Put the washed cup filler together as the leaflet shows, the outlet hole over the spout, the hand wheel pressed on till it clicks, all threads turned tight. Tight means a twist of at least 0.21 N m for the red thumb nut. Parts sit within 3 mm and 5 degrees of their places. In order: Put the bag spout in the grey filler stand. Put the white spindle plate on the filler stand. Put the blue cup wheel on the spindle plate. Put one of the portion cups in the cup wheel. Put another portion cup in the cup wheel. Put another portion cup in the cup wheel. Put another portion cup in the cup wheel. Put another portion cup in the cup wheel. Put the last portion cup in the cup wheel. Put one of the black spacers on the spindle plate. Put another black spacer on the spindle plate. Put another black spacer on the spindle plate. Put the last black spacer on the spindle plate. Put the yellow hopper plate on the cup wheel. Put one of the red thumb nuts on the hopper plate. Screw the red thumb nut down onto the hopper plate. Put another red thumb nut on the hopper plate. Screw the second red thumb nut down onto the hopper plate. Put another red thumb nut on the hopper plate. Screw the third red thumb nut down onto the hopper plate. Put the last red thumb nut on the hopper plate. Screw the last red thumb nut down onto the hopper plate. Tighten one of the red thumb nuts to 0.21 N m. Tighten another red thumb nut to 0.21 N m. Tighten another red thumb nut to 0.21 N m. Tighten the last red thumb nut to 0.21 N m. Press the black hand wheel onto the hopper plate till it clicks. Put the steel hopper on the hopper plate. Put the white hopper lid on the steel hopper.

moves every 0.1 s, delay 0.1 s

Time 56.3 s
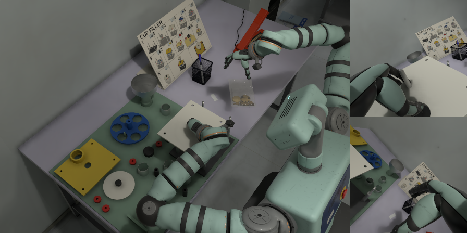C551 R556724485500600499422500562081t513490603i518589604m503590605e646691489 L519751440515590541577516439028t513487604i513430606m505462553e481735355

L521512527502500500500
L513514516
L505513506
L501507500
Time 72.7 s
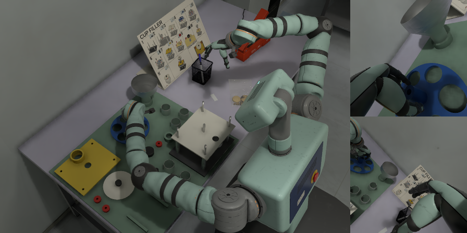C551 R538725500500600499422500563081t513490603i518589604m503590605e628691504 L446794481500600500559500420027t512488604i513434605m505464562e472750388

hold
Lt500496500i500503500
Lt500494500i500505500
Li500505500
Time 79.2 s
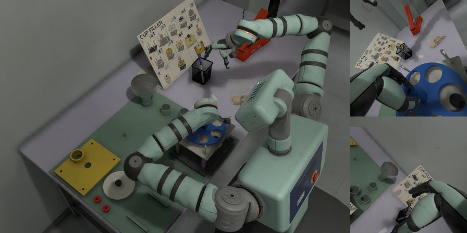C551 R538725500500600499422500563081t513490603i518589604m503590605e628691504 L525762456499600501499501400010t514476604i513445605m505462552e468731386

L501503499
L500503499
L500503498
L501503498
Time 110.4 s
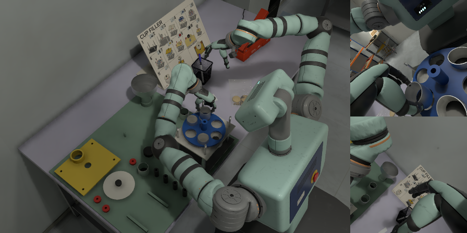C551 R538725500500600499422500563081t513490603i518589604m503590605e628691504 L527763470500600500401500515025t513487605i513436605m505463553e489741410

L501503499
L500504498
L500504498
L500503498
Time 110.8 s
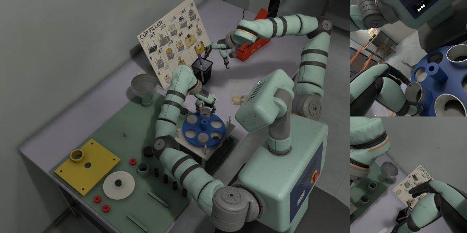C551 R538725500500600499422500563081t513490603i518589604m503590605e628691504 L527765470499600500401499515025t513487605i513436605m505463553e489742410

L500503498
L500503499
L501503499
L501503498
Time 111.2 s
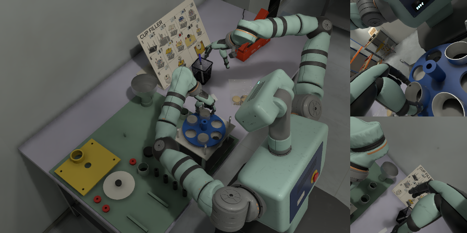C551 R538725500500600499422500563081t513490603i518589604m503590605e628691504 L527767470499600500401499515025t513487605i513436605m505463553e489743410

L500504498
L500504498
L500502498
hold
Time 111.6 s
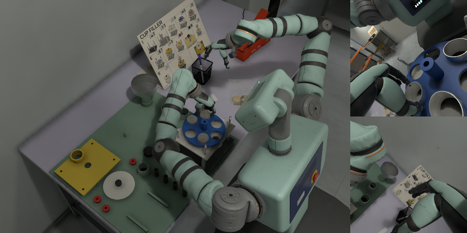C551 R538725500500600499422500563081t513490603i518589604m503590605e628691504 L527769470499600500401499515025t513487605i513436605m505463553e489745409

Lt502488498m500499499
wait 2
Lt501494499i500506499
Lt499500500i500501500m500501501
Lt499501500i500499500
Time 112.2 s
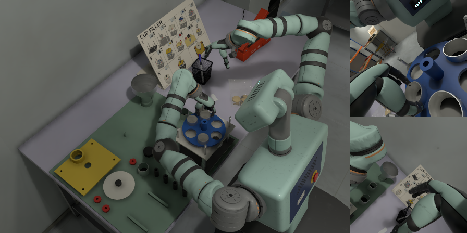C551 R538725500500600499422500563081t513490603i518589604m503590605e628691504 L527769470499600500401499515027t513488604i513435605m505462553e489745409

Lt500502500i501499500
Lt500502500i500498500
Lt500503500i500498500
Lt500507500i500491500m500500503
Li500492500m500500505
Lm500501506
Lm500500505
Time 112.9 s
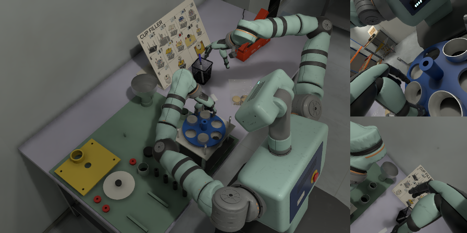C551 R538725500500600499422500563081t513490603i518589604m503590605e628691504 L527770470499600500401499515037t513494604i513427605m505463556e489745409

Lm500500504
hold
hold
Lm500500501
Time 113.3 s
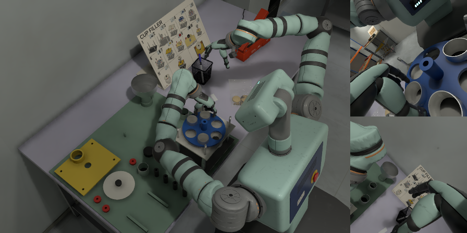C551 R538725500500600499422500563081t513490603i518589604m503590605e628691504 L527770470499600500401499515040t513497604i513426605m505463562e489745409

L500493499
L499483498
L495474494
L488468489500498500500
L477468482500494500500
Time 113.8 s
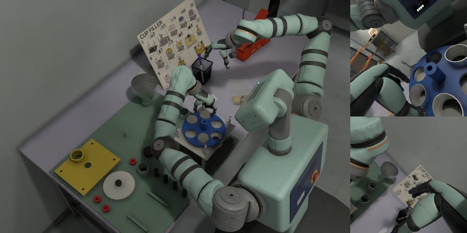C551 R538725500500600499422500563081t513490603i518589604m503590605e628691504 L526763470499600500401499515040t513497604i513426605m505463562e488741409

L467473475500490500500
L460482471500487499500
L457491469499486499500
L457498468499487500500e475507461
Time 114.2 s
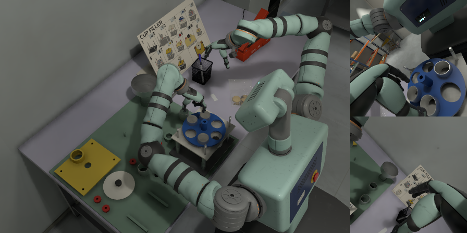C551 R538725500500600499422500562081t513490603i518589604m503590605e628691504 L513752460499600500400499501040t513497604i513426605m505463562e476736398

L457503468500487500500e479511460
L457509469499486500500
L458515469499486500500
L460520470500486500500
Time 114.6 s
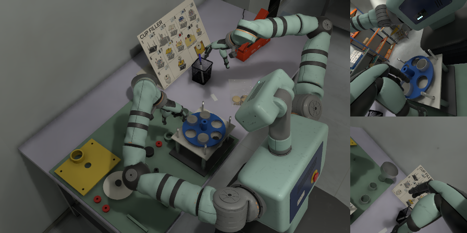C551 R538724500500600499422500562081t513490603i518589604m503590605e628691503 L494754447499600500402499480040t513497604i513426605m505463562e466739380

L461523471500486500500
L463528473499486500500
L467532476499487500500
L472537479500487500500e504528473
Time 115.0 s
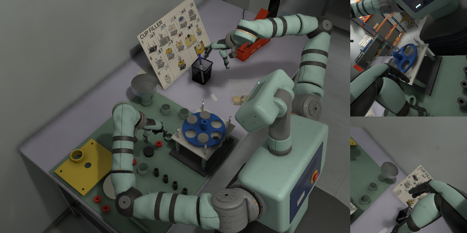C551 R537725500500600499422500562081t513490603i518589604m503590605e628691504 L476765435500600500409500459040t513497604i513426605m505463562e462747361

L477542482500487500500e507532477
L482542486500489500500
L489538491500494501500
L496529496500497501500
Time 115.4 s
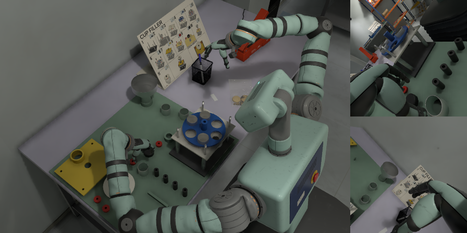C551 R537724500500600499422500563081t513490603i518589604m503590605e628691504 L464785427501600500419501442040t513497604i513426605m505463562e465762349

L499518498
L500509499
L501503499
hold
